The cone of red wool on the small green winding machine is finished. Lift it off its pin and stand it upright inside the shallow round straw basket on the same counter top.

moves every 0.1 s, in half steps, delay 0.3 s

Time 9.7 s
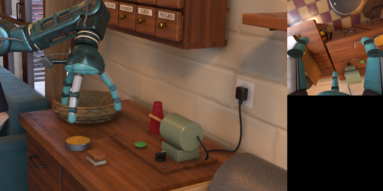C516 R466592538500600500524500597148t500416653i573542653m427542653e407553560

hold
R506508500502506500500t500506500i495497500m505497500
R516524501506514500500t500512500i490494500m510494500
R522536504510522499500t500511500i490494500m510494500
R523544508514530499500t500509500i491495500m509495500
R517544513514534499500t500506500i491495500m509495500
R511540517514536499500t500505500i491495500m509495500
R508536521514536499500t500505500i491495500m509495500
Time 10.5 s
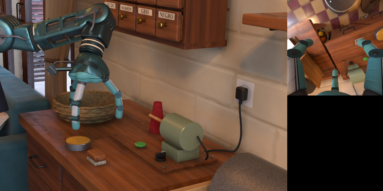C516 R471601540501600508542492590123t500430653i560535653m440535653e412548558

R504532526514536499500t500507500i491495500m509495500
R500528528512536499500t500508500i491495500m509495500
R500526530512536499500t500508500i490494500m510494500
R498524530512534501500t500508500i491495500m509495500
R499522532512534501500t500508500i496498500m504498500
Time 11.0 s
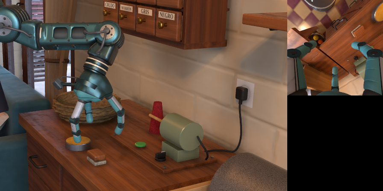C516 R472609546506598518567483572098t500439653i548528653m452528653e416542556

R499518534512536501500t500508500i497498500m503498500
R499516536512536503500t500509500
R499514538512536503500t500504499i492495498m508495498
R499514540512536503500t500513497i480488494m520488494
R499514542512534505500t500503499i497498499m503498499
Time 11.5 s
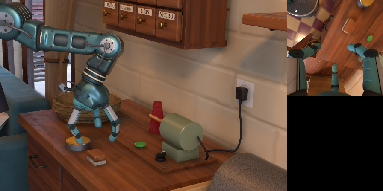C516 R472615555512596526587478544078t500451653i540523653m460523653e417541556

R502510544512534505500t500500501i506504502m494504502
R504506544512536505500
R504506546512536505500
R508504548512534505500t500499500
R508504548512534505500
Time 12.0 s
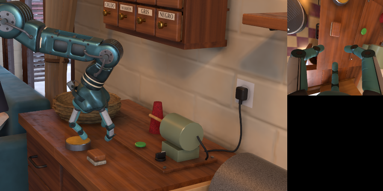C516 R473618567518593531597478510069t500456653i536521652m464521652e417541557

R512500549514536505500
R512500551515536507500
R514498551515534507500
R516496551512534505500
R518494551512534505500
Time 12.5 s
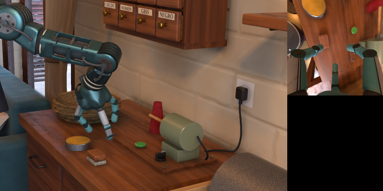C516 R476618580524591535596485475072t500455653i538522653m462522653e417541560

R518494551514534505500
R520494549515534507500
R520494549513534507500
R522490548513534507500
R522492546513534507500
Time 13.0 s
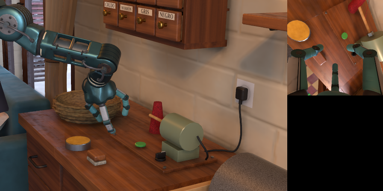C516 R482617595531588537581497442072t500455653i538522653m462522653e416543564

R524490546513534507500
R522492544513536507500
R522492544513536509500
R521492542513534509500
R523492540513534509500
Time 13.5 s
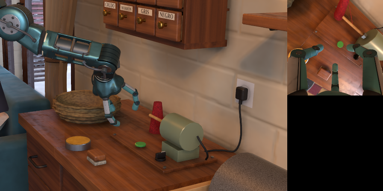C516 R488615608536586536557510419072t500455653i538522653m462522653e415544569

R521494538511534509500
R519492539511534509500
R517494539511534509500
R517496539511534509500
R517496537511534509500
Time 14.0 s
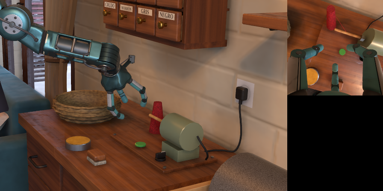C516 R493612619539586533527524407072t500455653i538522653m462522653e414545574

R515494537511536509500
R513496537511536509500
R509496537513534507500
R507494540513534507500
R507494540513534507500
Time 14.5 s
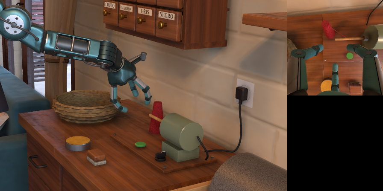C516 R497612628540587529496533406072t500455653i538522653m462522653e412546580

R505494542512534505500
R501496538512530503500
R498494530510522501500
R499496518506512502500
hold
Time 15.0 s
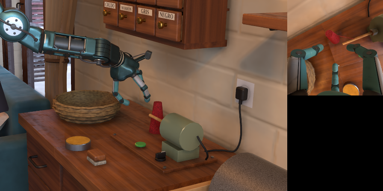C516 R499610638544586526466543416072t500455653i538522653m462522653e408548587

hold
hold
hold
R500498500
hold
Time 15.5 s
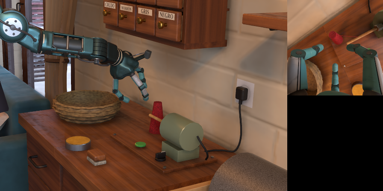C516 R499610641544586526461545419072t500455653i538522653m462522653e408548589

Re496510498
hold
Re494520498
Re494526498
Re492530497
Re494528498
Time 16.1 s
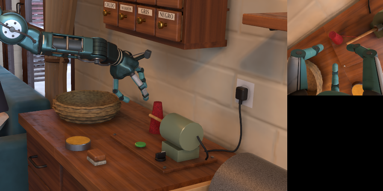C516 R499609641544586526461545419072t500455653i538522653m462522653e407551588

R500498500e494532498
Re494534498
Re496536498
Re496538498
Re496538500
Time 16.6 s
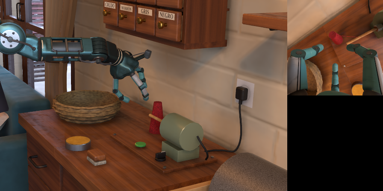C516 R499609641544586526461545419072t500455653i538522653m462522653e405559588

Re498538500
Re500540500
Re500540502
Re502538502
Re504538502
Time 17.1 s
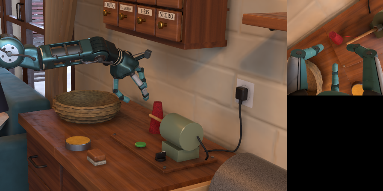C516 R499609641544586526461545419072t500455653i538522653m462522653e405570587

Re504538502
Re504536502
Re506534504
Re506534504
Re508532503
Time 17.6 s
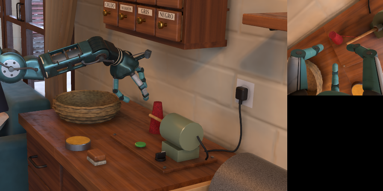C516 R499609641544586526461545419072t500455653i538522653m462522653e406580588

Re508530503
Re508530503
Re508530503
Re510528505
Re510528505
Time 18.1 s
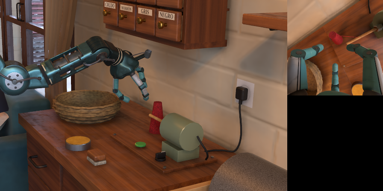C516 R499609641544586526461545419072t500455653i538522653m462522653e408589589

Re510528505
Re510526505
Re510526505
R500500500e510524505
Re510520503
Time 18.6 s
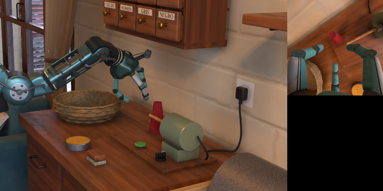C516 R499609641544586526461545419072t500455653i538522653m462522653e411597590

Re508516503
Re506514504
Re504512504
Re504510502
hold
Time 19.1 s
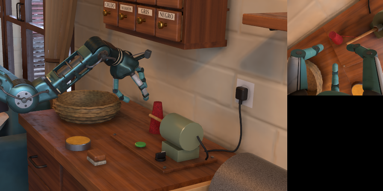C516 R499609641544586526461545419072t500455653i538522653m462522653e414602591

R500502500e502508502
hold
hold
hold
hold
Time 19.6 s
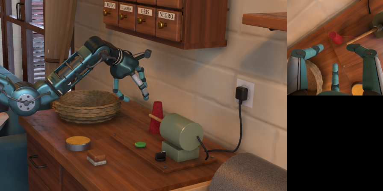C516 R499610641544586526461545419072t500455653i538522653m462522653e415604591

R516508505
R535516513
R552526520
R558538521
R554552520
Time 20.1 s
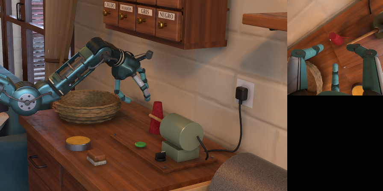C516 R502611642544586526461544419072t500455653i538522653m462522653e416601592

R543560515
R525558508
R510548503
R504534500
R500524500
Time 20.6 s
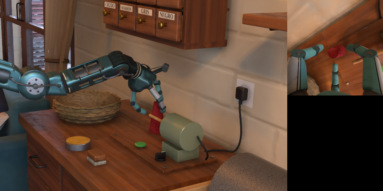C516 R515624646544586526461544419073t500455653i538522653m462522653e421590594

R500512500
hold
R500500500
hold
Rt500503500i497498500m503498500
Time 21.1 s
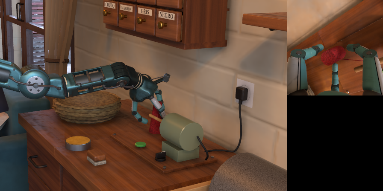C516 R515630646544586526461545419073t500455653i538522653m462522653e421590593

Rt500505500i495497500m505497500
Rt500505500
Rt500505500i495497500m505497500
Rt500505500i495497500m505497500
Rt500505500i495497500m505497500
Rt500505500i495497500m505497500
Rt500505500i495497500m505497500
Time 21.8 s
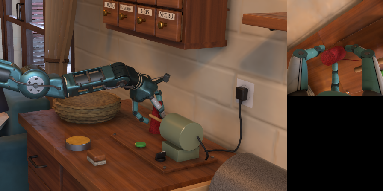C516 R515630646544586526461545419060t500461653i533519653m467519653e421590593

Rt500505500i495497500m505497500
Rt500505500i495497500m505497500
Rt500505500i495497500m506497500
Rt500501500i498499499m502499499
Rt500506498i492496497m508495497
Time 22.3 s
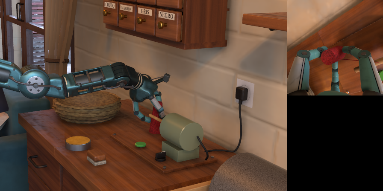C516 R515630646544586526461545419044t500469653i525515653m474515653e421590593

Rt500511495i486492493m514492493
R500496500t500514494i482490491m518490491
R500482500i483490492
R500462500
R500438500t500512496m514492494
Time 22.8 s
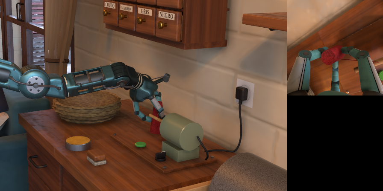C516 R515630646544586526461545419038t500472652i523513652m477513652e421590593

R498422500
R498424500
R500438500
R500464500
hold
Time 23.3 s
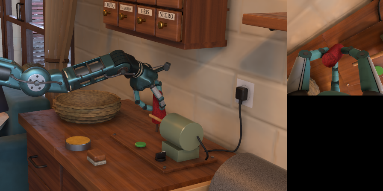C516 R515616646544586526461545419036t500472652i523513652m478513652e422587594

hold
hold
R481500514
R460500529
R438500547498496502500i484489492
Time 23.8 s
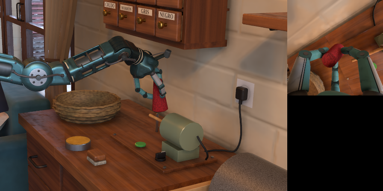C516 R515610647544586526461545419036t500472652i523513652m478513652e423584594

R424498558498494504500i484489492
R417498565498494504500i484489492
R415500563496494506500i484489492
R413500565496492506500i484489492
R413498565496490506500i484489492
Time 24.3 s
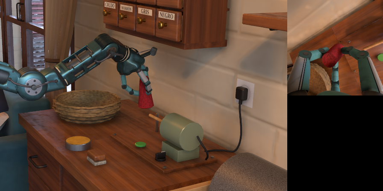C516 R499610659542587527463543418036t500472652i523513652m478513652e415595601

R415500565496490506500i484488492
R415500565496492506500i484488492
R415500565498492506500i484488492
R415498563498492506500i484488492
R415504563498494506500i484488492
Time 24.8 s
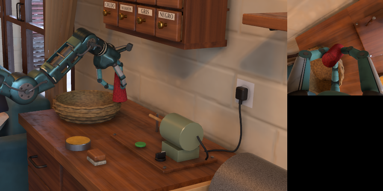C516 R473610678534590527468538413036t500472652i523513652m478513652e405600611

R419516563498494504500i484488492
R428540554i484488492
R441562543498498502500i484488492
R462570527i484488492
R483564513i485488492
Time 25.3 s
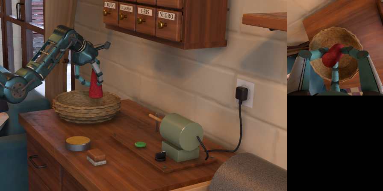C516 R453614693530592527471536411036t500472652i523513652m478513652e394604620

R496550504i485487492
R500534500i485487492m513493494
R500522500i485487492m513493494
R500514498i485487491
R500506498i485487491
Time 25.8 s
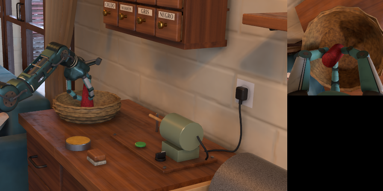C516 R448629697529592527471535411036t500472652i523513652m478513652e389610619

R500502500i485487492
Ri485487492
Ri485487492
Rt500510496i488490494m510495496
Rt500503499i496497498m503498499
Rt500499500i501500500m499500500
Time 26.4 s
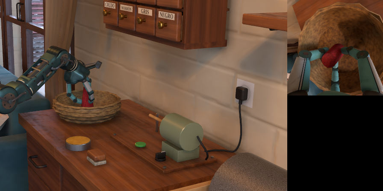C516 R448631697529592527471535411036t500472652i523513652m478513652e388611618

R500502500t500499500m499501500
Rt500498500i501501500m498501500
Rt500498500i502501500m498501500
Rt500494500i506503500m493504500
Rt500493500i507504500m492505500
Rt500495500
hold
R500496500t500498500i503502500m497502500
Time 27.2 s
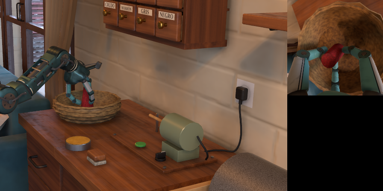C516 R448631697529592527471535411051t500465652i529517652m472516652e388611618

R498484498t500492500i507504500m493504500
R496468496t500488500i511506500m489506500
R494448495
R489434489
R474426476
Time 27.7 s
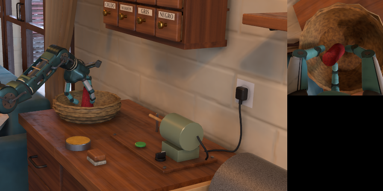C516 R447628697529592527471535411070t500456652i537521652m463521652e389610619

R457430459
R439450443
R429474436
R431488437
R444494448
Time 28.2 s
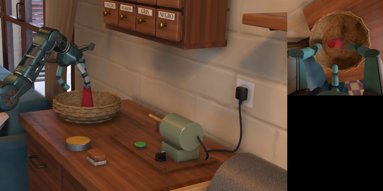C516 R438611688529592528471536411082t500451652i543525652m457525652e388611619

R470498470
R489500491
hold
hold
R500500500
